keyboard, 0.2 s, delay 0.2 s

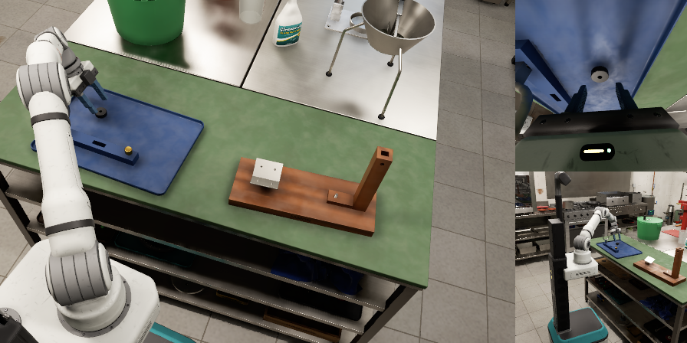R -397 1063 1027, 45 88 -14, 30 0 95, 54. Base. Camera 1124, 8 80 60, 100 -10 0

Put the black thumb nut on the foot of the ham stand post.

-
